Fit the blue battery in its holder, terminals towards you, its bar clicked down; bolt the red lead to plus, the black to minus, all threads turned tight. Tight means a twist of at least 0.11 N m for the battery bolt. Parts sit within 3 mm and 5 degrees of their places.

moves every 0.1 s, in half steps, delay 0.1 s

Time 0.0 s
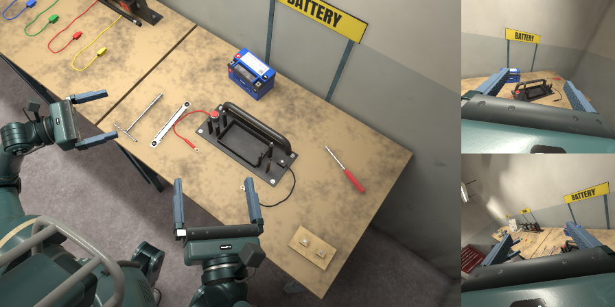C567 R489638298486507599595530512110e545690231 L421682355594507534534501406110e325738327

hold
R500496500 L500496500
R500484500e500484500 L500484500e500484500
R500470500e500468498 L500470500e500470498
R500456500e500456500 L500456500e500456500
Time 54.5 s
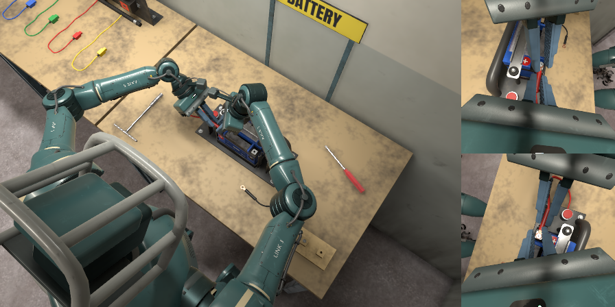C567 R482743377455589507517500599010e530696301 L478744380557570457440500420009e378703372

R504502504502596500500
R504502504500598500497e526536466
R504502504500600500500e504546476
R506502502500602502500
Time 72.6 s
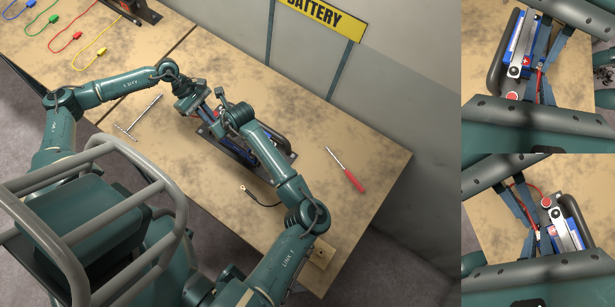C567 R483744378477589539586500550009e536704294 L478744380557571457440500420009e378703372

R500500500500506500500e502496500
R496502496498432500500e516470504
R498502496498404500500e514454512
R496500496498402502500
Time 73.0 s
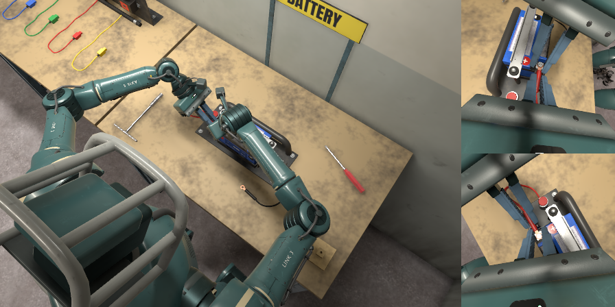C567 R483744378468589531570500571015e537699295 L478744380557571458440500420009e378703372

R496498496500400502500
R498498494500400500500
R498498496500424500493
R498500500500496500500
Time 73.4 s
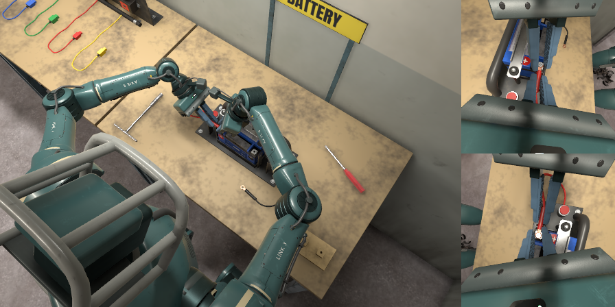C567 R482744377455589504511501599015e528694302 L478744380557570458440500420009e378703372

R502500504502566500500
R504502506502596500500
R504502504502598500500e534528466
R504500504502600500497e504556472
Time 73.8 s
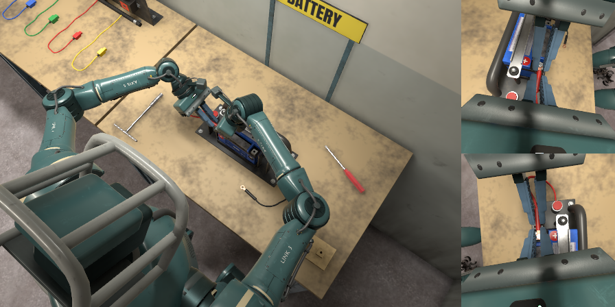C567 R483744378465589529563500577010e537698296 L478744380557571458440500420009e378703372

R506500504500604500506e482558484
R504500502500576502510
R500500500500498502506e506494498
R496502496500428500500e518466504
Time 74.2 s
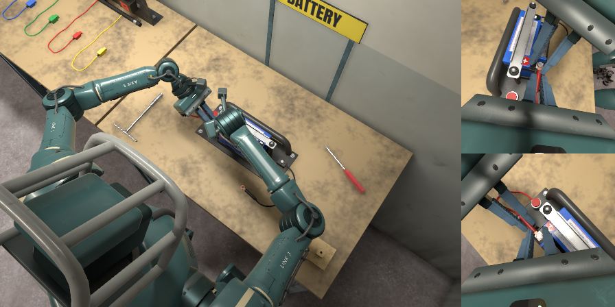C567 R483744378480589540590500544016e535704294 L478744380557571458440500420009e378703372

R498500496500402500500e512456514
R496500496498400500500
R496498496498402500500
R496498496500400500500
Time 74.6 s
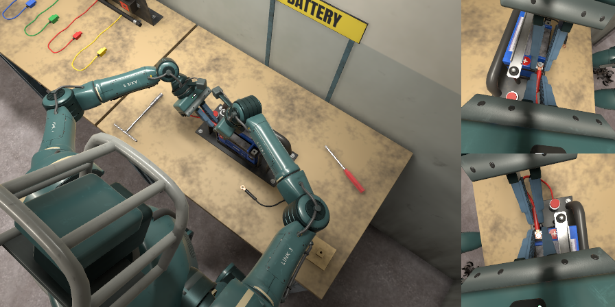C567 R483744377459589516538501592015e533697299 L478744380557571458440500420009e378703372

R498498496502430502493
R498500500502504502500
R504502504500570498500
R504502506502596498500
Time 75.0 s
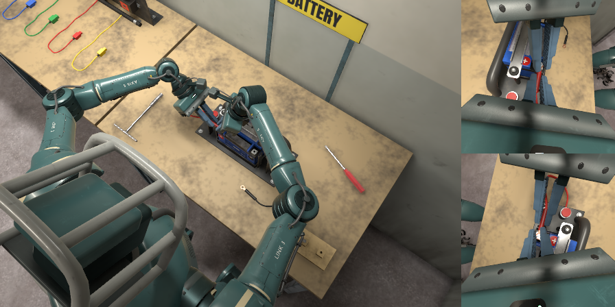C567 R482744377457589515533500594010e532696299 L478744380557571458440500420009e378703372

R504502504502600500500e532530466
R504502504502600502497e510542474
R506502502500600502506
R504502502500572502510
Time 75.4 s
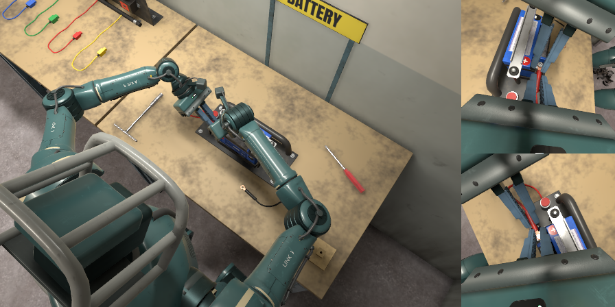C567 R483744378478589540588500548010e536702294 L478744380557571458440500420009e378703372

R500502498498494500506
R496502496498428500500
R498500498500404500500
R496498498500402500500
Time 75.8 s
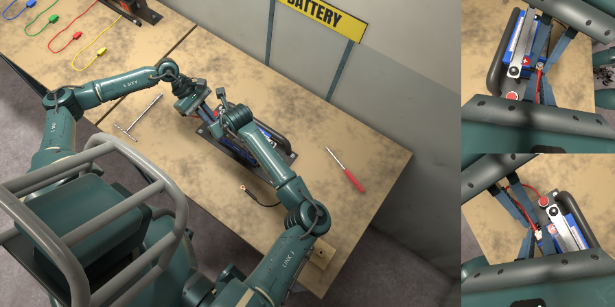C567 R483744378467589531569500573016e537700295 L478744380557571458440500420009e378703372

R494498498500426500500
R496500498500466502500
hold
hold
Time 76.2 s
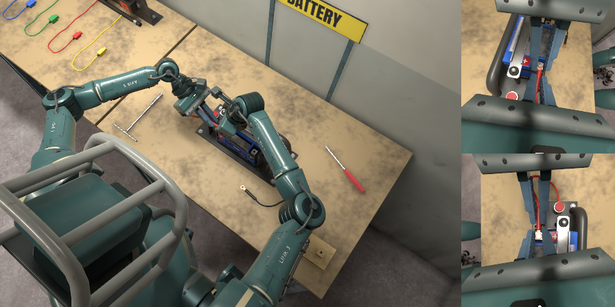C567 R482744377458589518541501591016e533699298 L478744380557571458440500420009e378703372

R500500500502494498500
R500500498500456498500
R500498496500422500493
R500498498500468500500
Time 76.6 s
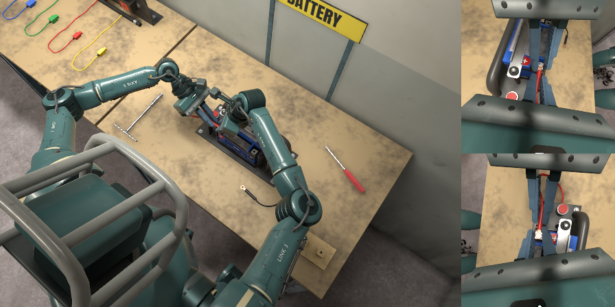C567 R482744377455589505513500599010e528696302 L478744380557571458440500420009e378703372

R502500504502546500500
R502500506502590500497
R502500504500600500500e534538462
R504500504500600500500e510548470
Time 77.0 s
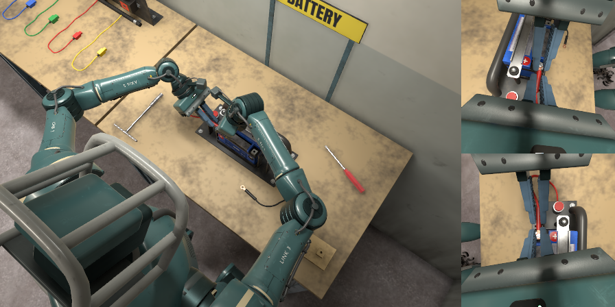C567 R483744378464589527559500581009e535700296 L478744380557571458440500420009e378703372

R504500504502602502500
R504498504502594502506
R502500500500526502500
R496500498498448500500
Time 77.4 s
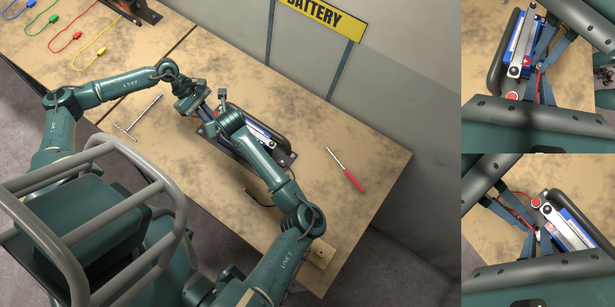C567 R483744378482589542592500540015e535705294 L478744380557571458440500420009e378703372

R498502496498408500500
R496500496498400502500e494470520
R496500496498414502500
R498498498500450500500
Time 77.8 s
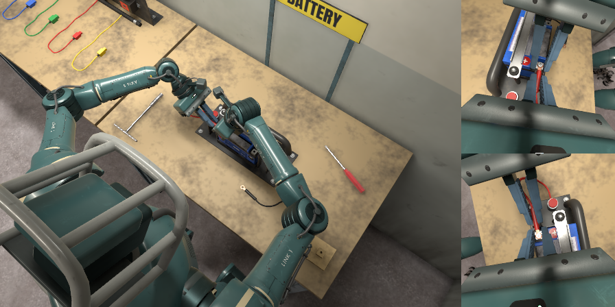C567 R483744377460589521548501588015e534699297 L478744380557571458440500420009e378703372

hold
hold
hold
R500498500 L500502498500500500510
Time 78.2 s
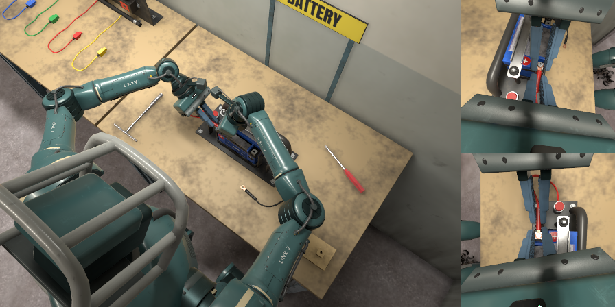C567 R483744377459589518541500591015e533699298 L478744380557571458440500420009e378703372

R500494500 L500502498500500500508
R500486500 L498498500
R500480500 L498494502
R502472498500506500500 L496488504
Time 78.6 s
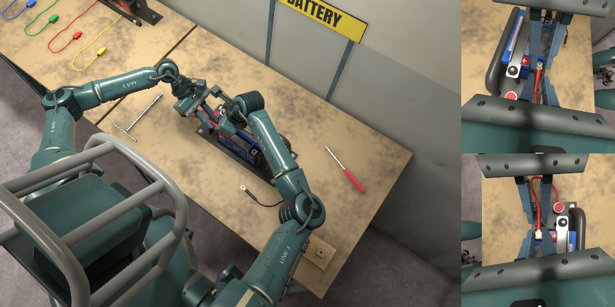C567 R483741377459589519541500591015e534698298 L477744380557571458440500420017e377703372

R504462498500512500520 L494480506
R512448496498524498500 L490470508504502500500
R522438492498536498500 L488464508510504498517
R532432484498548498500 L484462508524508496500
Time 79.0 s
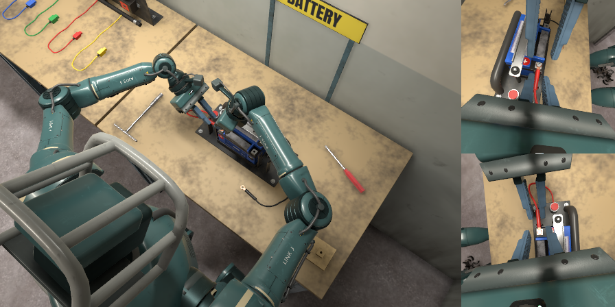C567 R485731376463590524556500583035e538693297 L475738381557572459439503421019e376700373

R542426480496556498500 L476462508536512496500
R548422478496558498500 L462470512546518498500
R552422474496560498500 L450482516552522500500
R552424474496560496500 L440496520552526502500
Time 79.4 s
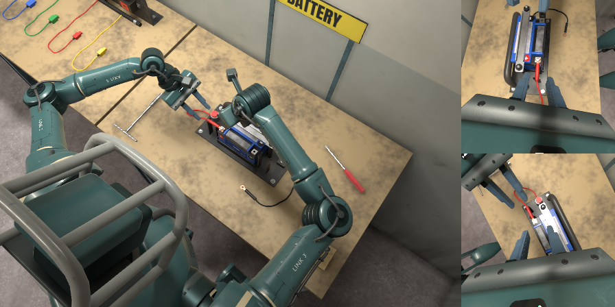C567 R495714372477591535585501552035e546685292 L468732384554581478430529434034e367694371

R552424474494560496500 L432506522552528506500
R546432476496554498500 L430514524550530510500
R538442480498546498500 L430518524548534512500
R528460486498532498500 L432522524544536516500
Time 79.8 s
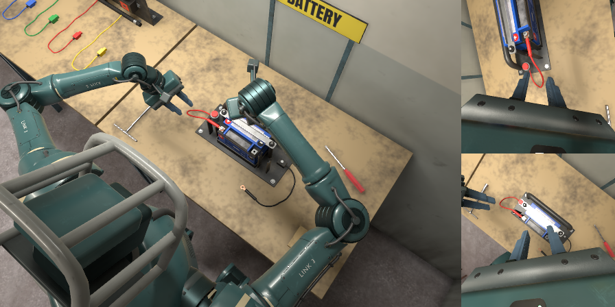C567 R505699366494592538599500515035e550675289 L453734389547589499417543466034e356687366

R518476490498520500500 L430526524542538518500
R508490496498510500500 L430528526542540520500
R502496498 L430526526540542520500
L428524526538542520500
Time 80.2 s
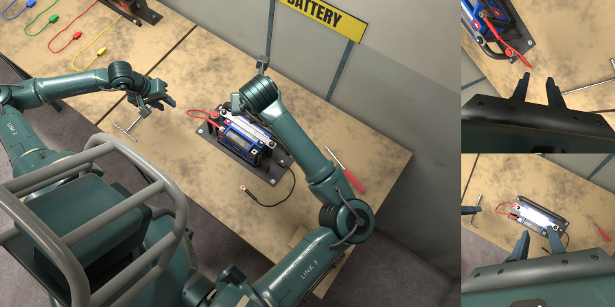C567 R507696365498593538600500505035e550673289 L438740394536592515407536506034e348681360

L428524526536544522500
L428524526534546522500
L430526528532546522500
L438530524528540520500
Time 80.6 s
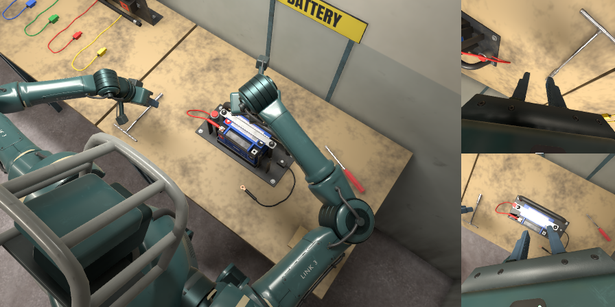C567 R507696365498593538600500506035e550673289 L423746400529591529411515544034e341673354

L452532520522532516500
L468536512514522512500
L482536506508512508500
L492528504
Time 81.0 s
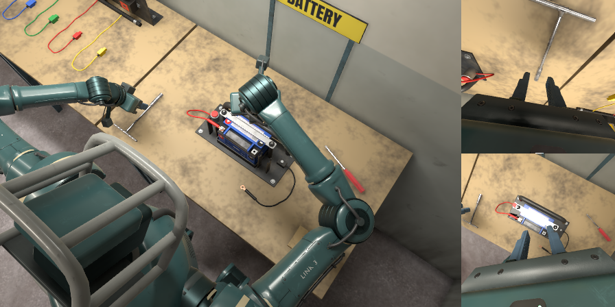C567 R507696365498593538600500506035e550673289 L415753403526590535420501560034e340671352

L498520500
hold
L500502500
hold
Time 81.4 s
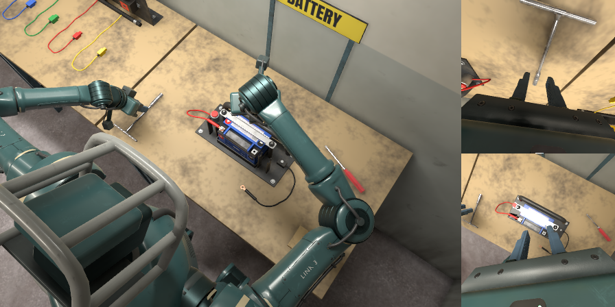C567 R507696365498593538600500506035e550673289 L415755403526590535420500560034e341672353

hold
L500508502500500500490
L500518502
L500532502
L500538502
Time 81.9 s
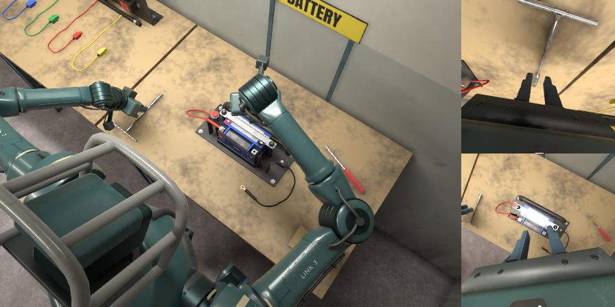C567 R507696365498593538600500506035e550673289 L415759403526590535420500560024e341674354

L500540502
L500534502
L500524500
L498514500
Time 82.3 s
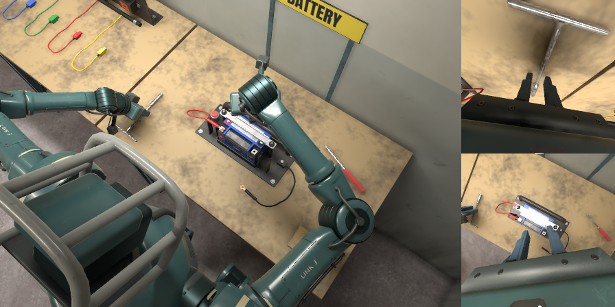C567 R507696365498593538600500506035e550673289 L415766404526590535420500560024e343678355

L500508500
hold
hold
L500500500500498500476
hold
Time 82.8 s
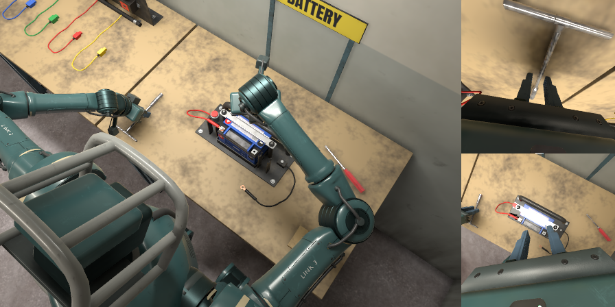C567 R507696365498593538600500506035e550673289 L415767404526590535420500560024e343678356

hold
hold
hold
hold
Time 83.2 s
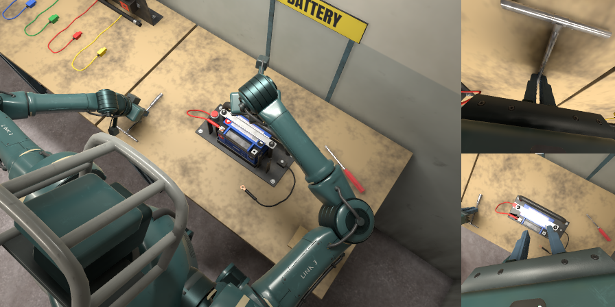C567 R507696365498593538600500506035e550673289 L415767404526590535419500559007e343678356

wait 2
L500492500
L500482500
R500500500 L502464500500500498500
L506450498498496496500
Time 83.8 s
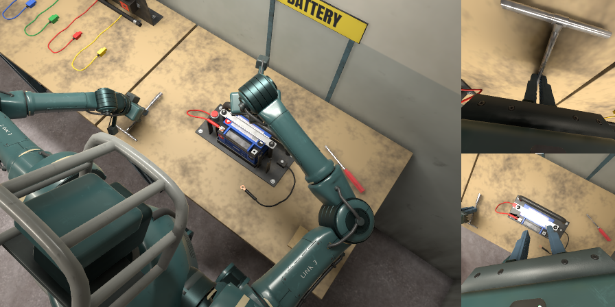C567 R507696365498593537600500506035e550673289 L415764404526590535419501559007e342676355

L514436494496488490500
L524430486490480484500
L534426480486470476500
L542428476482464470500
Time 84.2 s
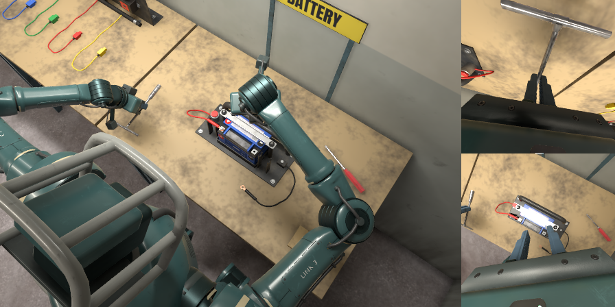C567 R507696365498593537600500506035e550673289 L419749401531589533412514546007e340671352

R494498502498500500500 L548432474478460466500
R488494504494500500500 L550436474476458464500
R476486506488500498500 L552440474474458464500
R466480508484500498500 L552444474474458466500
